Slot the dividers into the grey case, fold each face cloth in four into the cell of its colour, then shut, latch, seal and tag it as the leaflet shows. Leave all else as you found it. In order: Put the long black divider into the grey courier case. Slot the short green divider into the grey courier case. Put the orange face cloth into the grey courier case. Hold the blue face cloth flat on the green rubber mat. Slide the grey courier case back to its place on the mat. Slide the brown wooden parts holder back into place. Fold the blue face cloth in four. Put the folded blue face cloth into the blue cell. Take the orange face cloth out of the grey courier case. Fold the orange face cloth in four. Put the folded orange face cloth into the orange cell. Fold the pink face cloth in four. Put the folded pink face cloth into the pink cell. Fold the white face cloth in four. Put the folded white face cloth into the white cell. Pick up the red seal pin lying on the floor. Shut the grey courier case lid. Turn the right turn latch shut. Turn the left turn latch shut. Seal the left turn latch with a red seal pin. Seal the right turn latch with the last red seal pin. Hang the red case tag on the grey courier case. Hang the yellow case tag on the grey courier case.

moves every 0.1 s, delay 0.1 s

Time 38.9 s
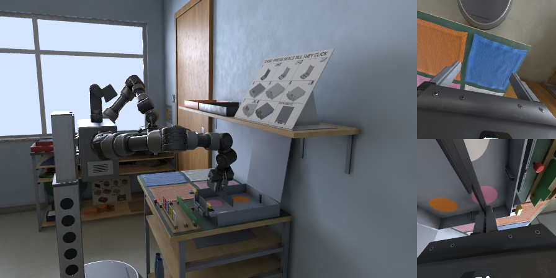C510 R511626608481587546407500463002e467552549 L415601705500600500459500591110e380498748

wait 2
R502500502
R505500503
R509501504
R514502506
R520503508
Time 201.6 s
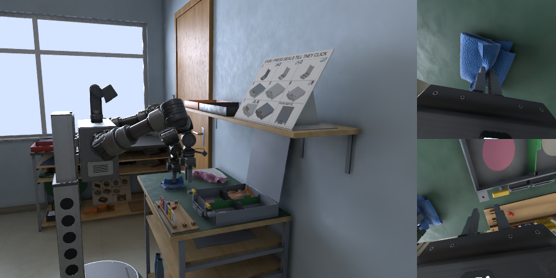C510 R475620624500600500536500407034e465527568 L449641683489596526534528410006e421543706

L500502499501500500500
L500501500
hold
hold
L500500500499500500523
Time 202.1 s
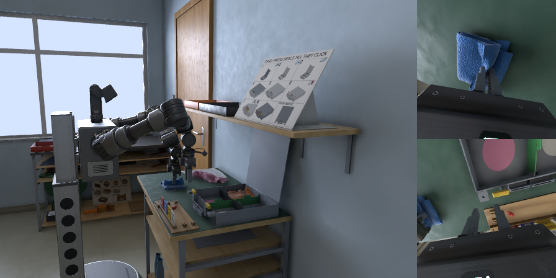C510 R475620624500600500536500407034e465527568 L449642683489596527534529411006e421544705

L500500499
L501500496498500499500
L502501494497500499500
L503502493496500498500
L503502493496500498500
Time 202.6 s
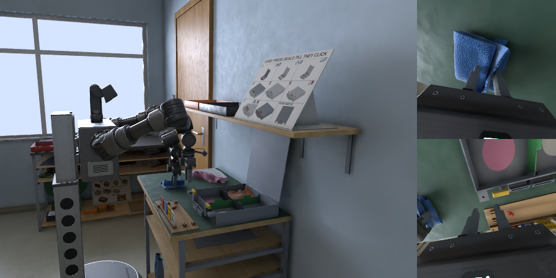C510 R475620624500600500536501407034e465527568 L449642681490597523535525410029e421544706

L503502492495500498500
L503502491495500498500
L504501492496500498500
L504501492496500498500
L504501491495500498500
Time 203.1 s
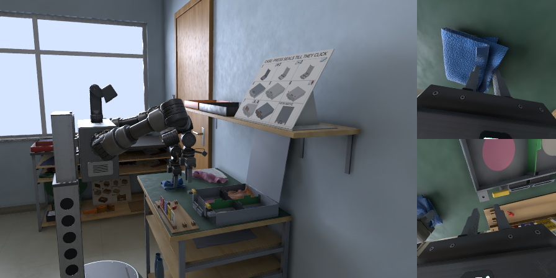C510 R475620624500600500536500407034e465527568 L451643677493599515535517408029e422545709

L503502491495500498500
L503502492496500498500
L503501492496500499500
L503500493496500499500
L503500494497500499500
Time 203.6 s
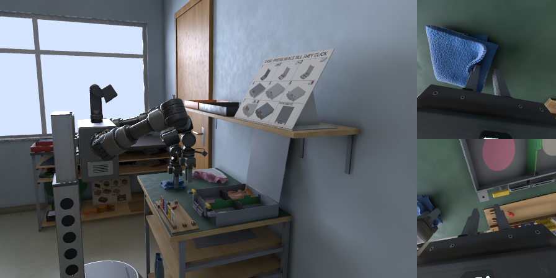C510 R475620624500600500536500407034e465527568 L453644673496600508536509407029e422546711

L502500496498500499500
L501500497498500499500
hold
hold
hold
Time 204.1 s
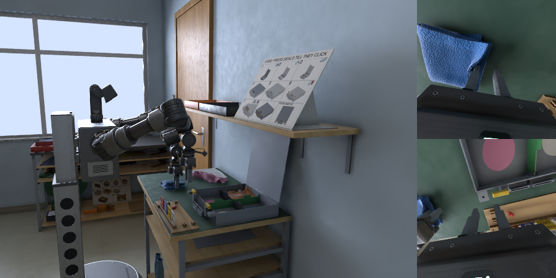C510 R475620624500600500536501407034e465527568 L454644671498600504536505407029e422547712

L500500499
L501500497499500499500
L502500495498500499500
L502499493497500499500
L503499491497500499500
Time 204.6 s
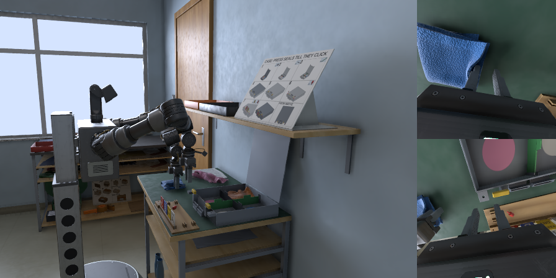C510 R475620624500600500536500407034e465527568 L455644669499600502536503407029e422547712

L504499489496500498500
L504499489496500498500
L504499491496500498500
L503500495
L501500497
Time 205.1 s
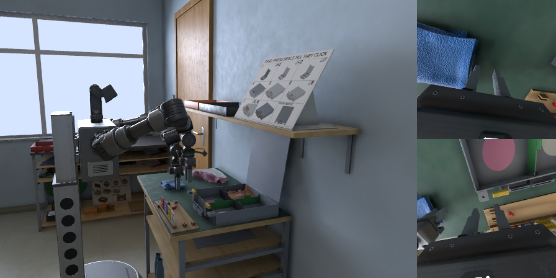C510 R475620624500600500536500407034e465527568 L457643664502600496536496407029e422548713

hold
L500499499
hold
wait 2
L500495500499500500500
L500489500
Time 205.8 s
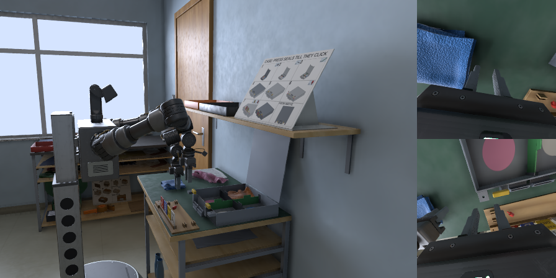C510 R475620624500600500536500407034e465527568 L457643664502600496536496407029e422548712

L500479500499500499500
L499471502499500499500e494478506
L496467513e491472515
L492468523
L490470532501500501500
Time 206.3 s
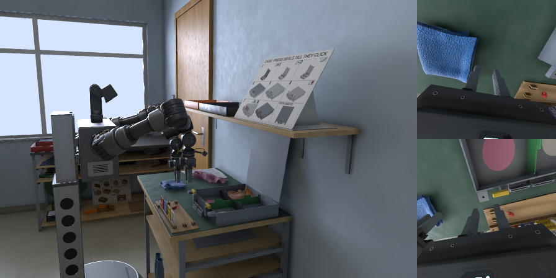C510 R475620624500600500536501407034e465527568 L456630667503600494536494407029e419537719

L489473537502500501500
L490479540502500500500
L492486543502500499500
L494494546502500497500
L496497547502500496500
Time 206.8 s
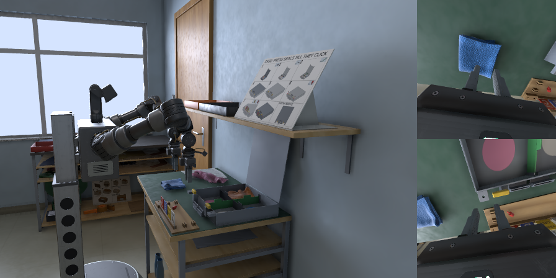C510 R475620624500600500536501407034e465527568 L451619687504600497536496407029e411529737

L497499548501500496500
L497499548501500497500
L497499547502500497500e480495533
L497498547502500496500e479495531
L497498548502500496500e478497532
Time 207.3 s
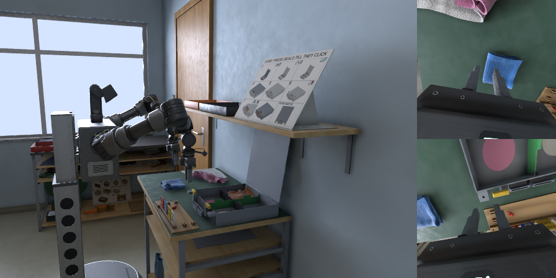C510 R475620624500600500536500407034e465527568 L449619709510599499536496407029e404527752

L497498548502499496500e477499532
L497499548502499496500e476501531
L497499548502500496500e475502530
L496499548502500496500e474502528
L496498547502500496500
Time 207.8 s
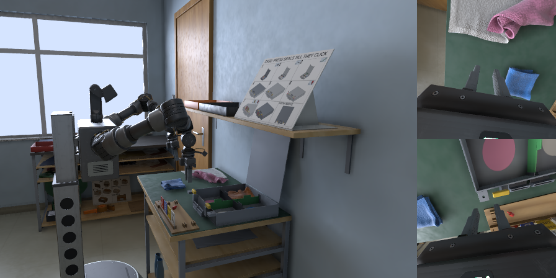C510 R475620624500600500536501407034e465527568 L448618734517598502536496407029e391527769

L497498542501500496500
L498499537501500497500
L499499526501500498500
L499499516
L499500507501500499500
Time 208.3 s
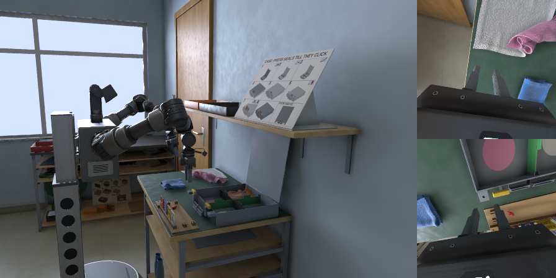C510 R475619624500600500536500407034e465527568 L446617754523597504535496407029e380529780

hold
L500500500
hold
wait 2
R498500504
R496500509
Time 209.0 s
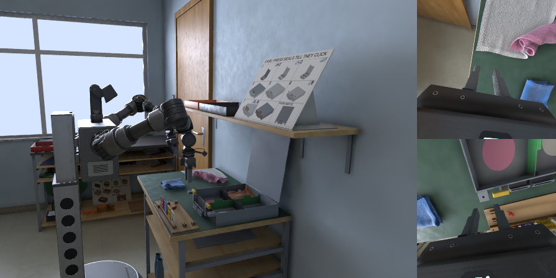C510 R475620624500600500536500407034e465527568 L446617756524597505535496407029e379530781

R493500518499499499500
R490500525498499499500
R486501533498499499500
R484501538e502493543
R482501541498499499500e501493546
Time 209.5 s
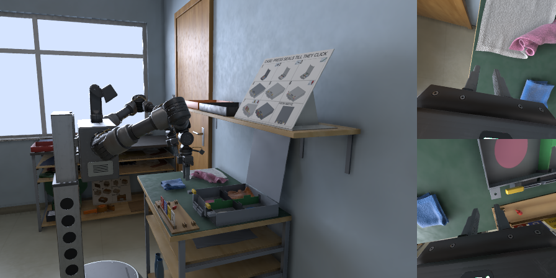C510 R471620634501600498537498407034e467525579 L446617756524597505535496407029e379529781

R482500541498499499500e499495548
R483501541498499499500e497498546
R483501541e494498546
R483502540498499499500e493500546
R483502540498499499500e491501546
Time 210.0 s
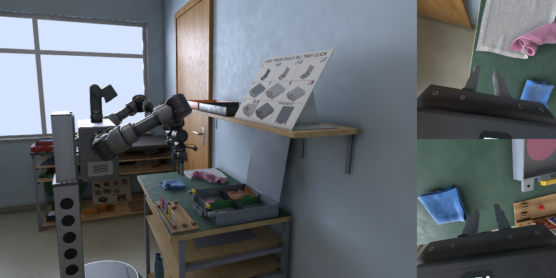C510 R461620658503600495539494408034e465523609 L446617756524597505535496407029e379529781

R483505540497499499500
R483507539497500499500
R483509538497500498500
R483509538496500498500
R483509538496500498500
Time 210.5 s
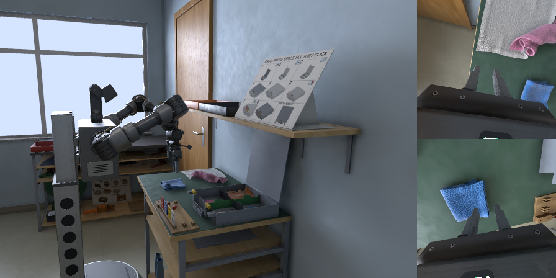C510 R453623676505599490539488409034e459526629 L446617756524597505535496407029e379529781

R483510538496500498500
R484514536496500498500
R486519532497500498500
R490522525498500498500
R493523517498500498500e483517525
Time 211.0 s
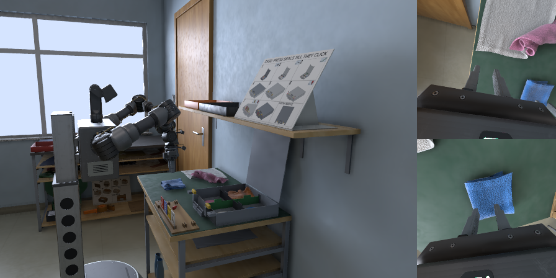C510 R443631697508598482538480410034e444536656 L446617756524597505535496407029e379529781

R496518510
R497511506
R499505503500500500500
hold
R500500500
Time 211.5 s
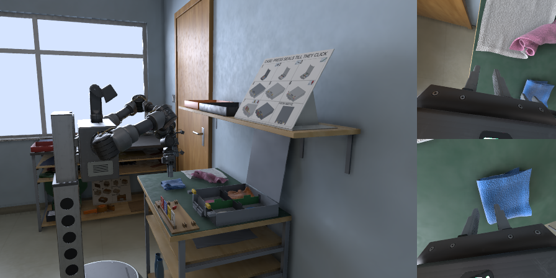C510 R442638701510597480538477410034e441540661 L446617756524597505535496407029e379530781

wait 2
R500501499
R500502499
R500503499
R500505499
R500507498
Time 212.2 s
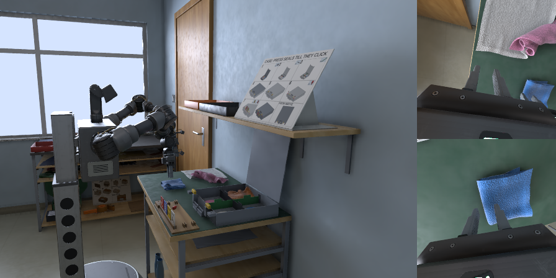C510 R442639701510597480538477410034e441540661 L446617756524597505535496407029e379530781

R500508498
R500509497
R500509498
R500507498
R499506499500499500500
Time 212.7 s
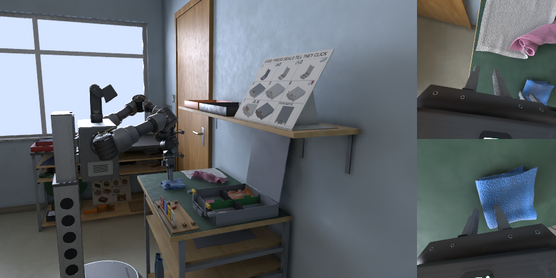C510 R442643700510597480538477410034e442543661 L446617756524597505535496407029e379530781

R499504499
R500503499
hold
hold
hold
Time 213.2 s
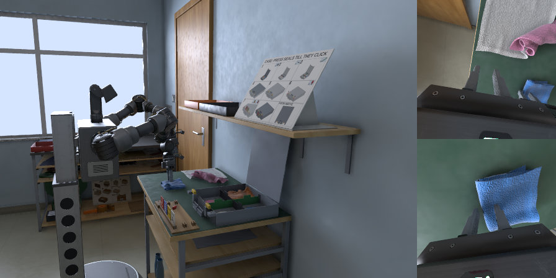C510 R442645699510597480539477411034e443544661 L446617756524597505535496407029e379530781

hold
R500501500
R500503499
R500504499
R500503499
R500503499
hold
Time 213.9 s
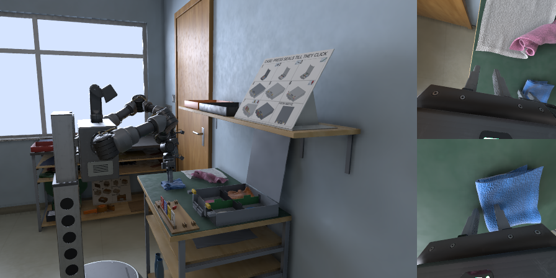C510 R442646699510597480539477411034e443545661 L446617756524597505535496407029e379530781

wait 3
R501501499500500500497
R501502498501500500500
R501502498502501501500
R501501498502501501497
R501501498502500501500
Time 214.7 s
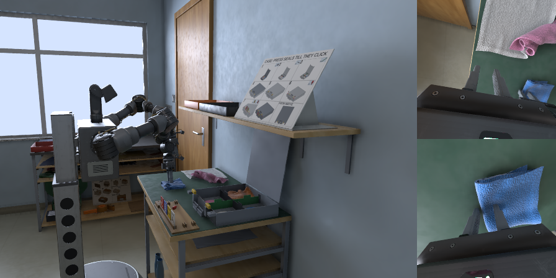C510 R442647699510598481539479410031e444545660 L446617756524597505535496407029e379530781

R500502499502500501497
R500502498502500501500
R500502499502500501497
R501502498502500501500
R500503499502500502497
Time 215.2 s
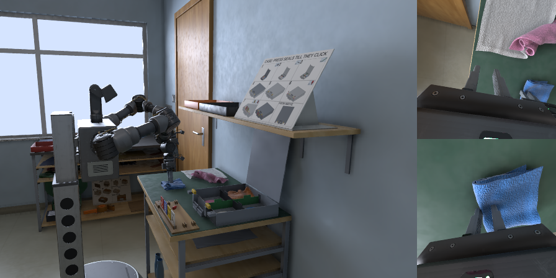C510 R442646698508598484538482410022e447545658 L446617756524597505535496407029e379530781

R501503498
R500503499502500501497
R500503498502500501500
R500503498502500501497
R501503498502500501500
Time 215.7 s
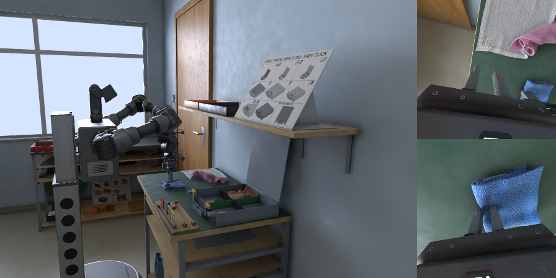C510 R442646697507599487539485409018e449544655 L446617756524597505535496407029e379530781

R500503499502500501497
R500503498502500501500
R500504499502500502500
R500504499
hold
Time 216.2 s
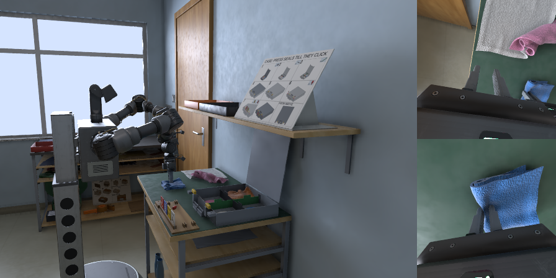C510 R443646697505599490539489408013e452544653 L446617756524597505535496407029e379530781

hold
hold
R500503499500500500497
hold
R500504499
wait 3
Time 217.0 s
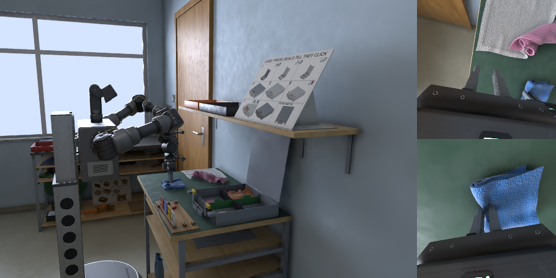C510 R443646697505599490539489408012e452544652 L446617756524597505535496407029e379530781

hold
R500501499
R500499498
R501494498
R501488497500499500497
R501482496
R501478496
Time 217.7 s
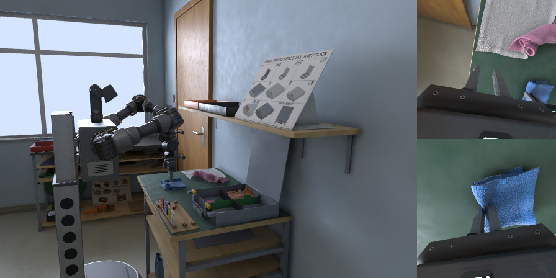C510 R443642696505599490539489409009e452541650 L446617756524597505535496407029e379530781

R502477495
R503478494
R504479493500499501500
R504479492501499501500
R504480492502499501500
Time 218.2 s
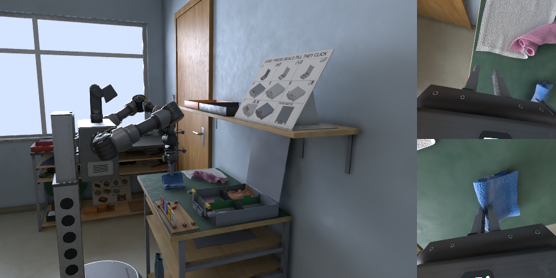C510 R444632694504599491540490409009e453534646 L446617756524597505535496407029e379529781

R504480492502500501500
R504480491501500501500
R505480491501499501500
R504482492502499501500
R503484493e500487487
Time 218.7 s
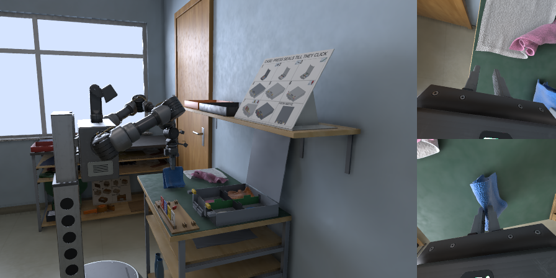C510 R447622689503600494541493409009e455527637 L446617756524597505535496407029e379530781

R502489495e499490492
R502494497e499494495
R501497499
hold
hold
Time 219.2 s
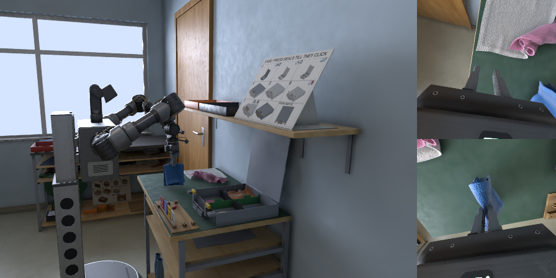C510 R448616687502600495541495409009e455523633 L446617756524597505535496407029e379530781

hold
hold
hold
hold
hold
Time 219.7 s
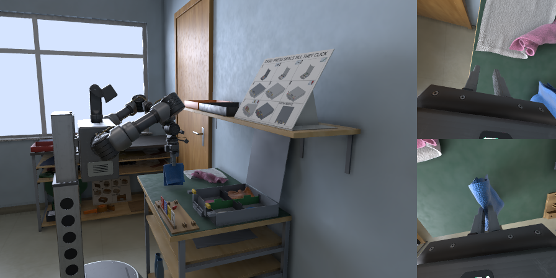C510 R448616687502600495541495409009e455523633 L446617756524597505535496407029e379530781

hold
hold
hold
hold
hold
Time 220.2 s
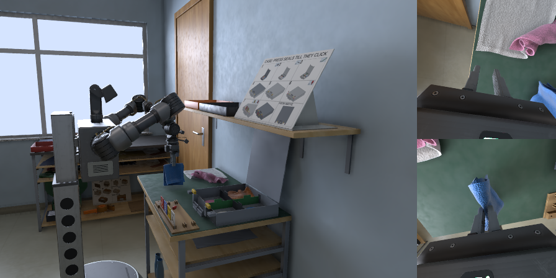C510 R448616687502600495541495409009e455523633 L446617756524597505535496407029e379530781

hold
hold
hold
hold
hold
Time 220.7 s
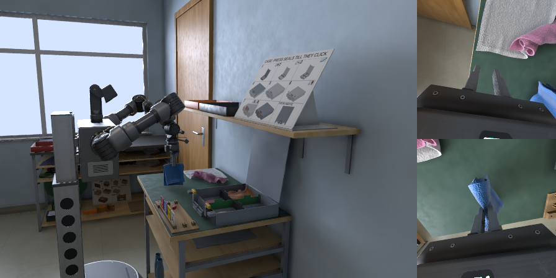C510 R448616687502600495541495409009e455523633 L446617756524597505535496407029e379530781

hold
hold
hold
hold
hold
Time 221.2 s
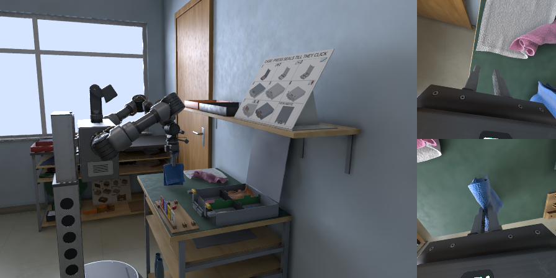C510 R448616687502600495541495409009e455523633 L446617756524597505535496407029e379530781

hold
hold
hold
hold
hold
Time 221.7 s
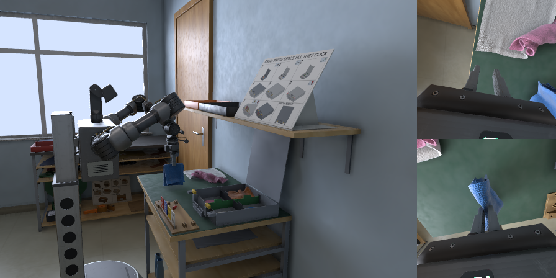C510 R448616687502600495541495409009e455523633 L446617756524597505535496407029e379530781

hold
hold
hold
hold
hold
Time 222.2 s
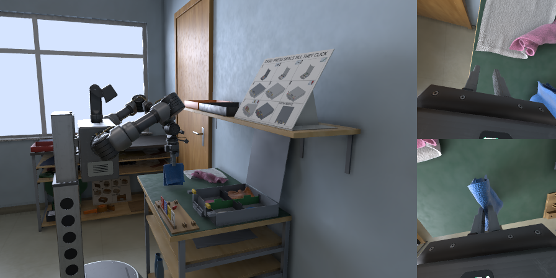C510 R448616687502600495541495409009e455523633 L446617756524597505535496407029e379530781

hold
hold
hold
hold
hold
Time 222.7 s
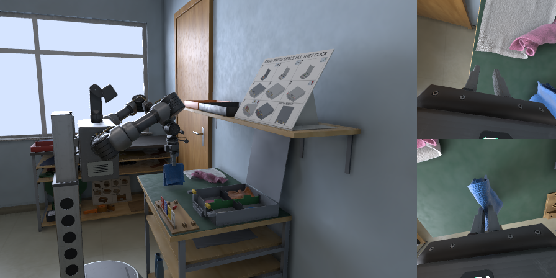C510 R448616687502600495541495409009e455523633 L446617756524597505535496407029e379530781

R502498498500498500500
R505496495500496500500
R509492490499493499500
R513489485498489498500
R517486482498486498500
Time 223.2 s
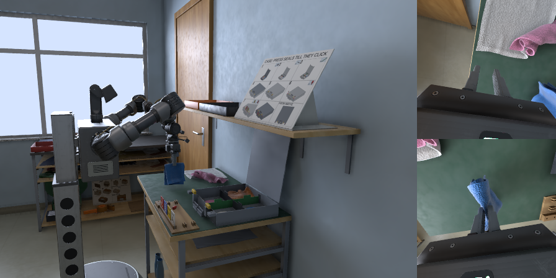C510 R451614684503600494548493412009e455520630 L446617756524597505535496407029e379530781

R520484480497484498500
R521483478497484497500
R521482478497483497500
R521483478497483497500
R521484478497484497500
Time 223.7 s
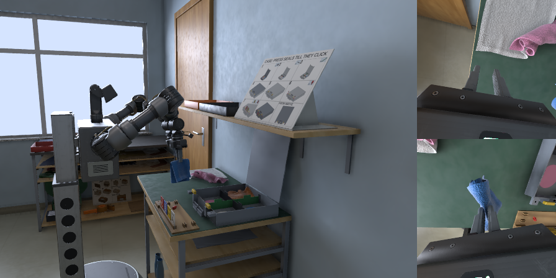C510 R461606674510599492570487430009e454512620 L446617756524597505535496407029e379530781

R523487477496484496500
R525491476496485494500e495487483
R527495475497486492500
R528497474497486491500
R529498473497486490500
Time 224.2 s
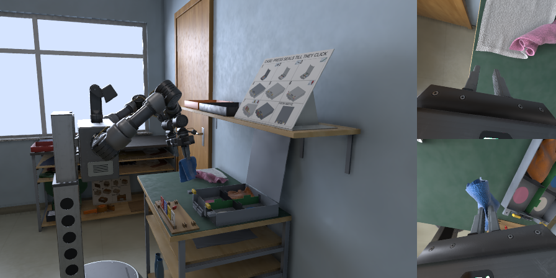C510 R474601661522597491585476452009e453507610 L446617756524597505535496407029e379530781

R530499473497486489500
R530499474497486489500
R529499474497487490500
R528499474498487490500e509506470
R529499474498487490500e511510467
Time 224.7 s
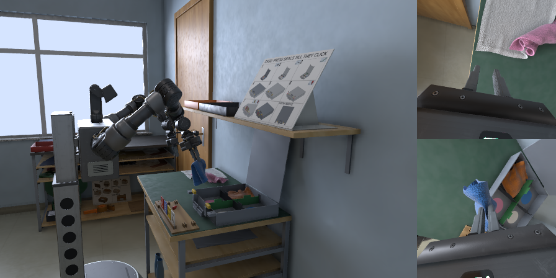C510 R488600649540592493588460473009e454507601 L446617756524597505535496407029e379530781

R529500474497486489500
R529499474497486489500e509514464
R528498474497487490500e510519459
R529499474498488490500e509520457
R530500474498488490500e508525455
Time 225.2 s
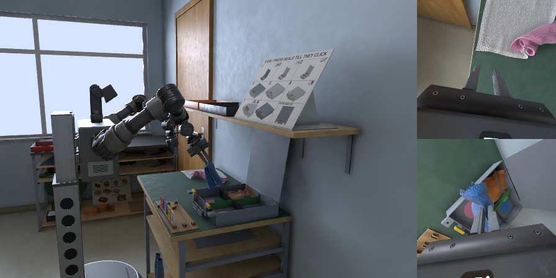C510 R505600634558582502582442499009e461516577 L446617756524597505535496407029e379530781

R531500474499489491500e506528454
R532501474500491492500e503530453
R533501474501493493500e502534455
R532502475501494493500e499534458
R533502475501494493500e495530461
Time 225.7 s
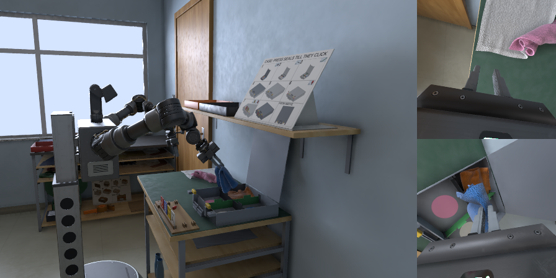C510 R520600623567574512573432511009e463528558 L446617756524597505535496407029e379529781

R533502475501494493500e492526464
R533501475502494493500e491529465
R533501474502494493500e491532468
R533502474502494494500
R533502475501493494500
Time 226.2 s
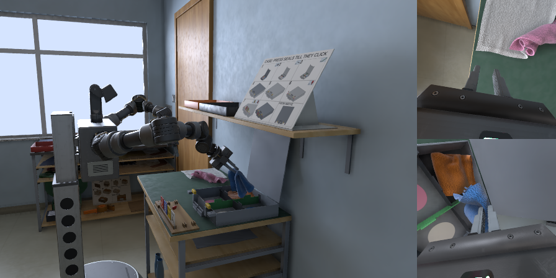C510 R537602609573565521563424516009e459544540 L446617756524597505535496407029e379530781

R532502477501493494500
R532506481501495495500
R531510488501496497500
R528514496500497499500
R523516503499498501500
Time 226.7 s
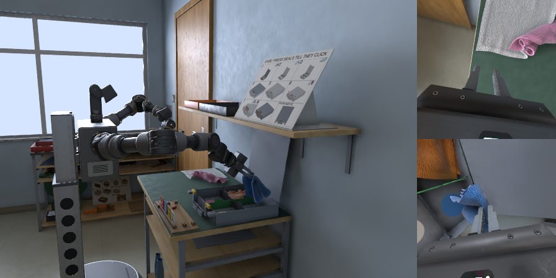C510 R554604598576559529555419520009e458552535 L446617756524597505535496407029e379530781

R516513506
R509508505500500501500
R504503502
hold
hold
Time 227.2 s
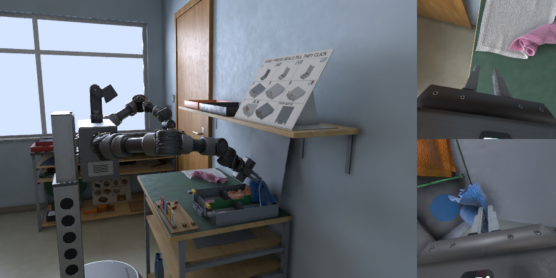C510 R562610600574560530556420522009e463554541 L446617756524597505535496407029e379530781

hold
hold
hold
hold
hold
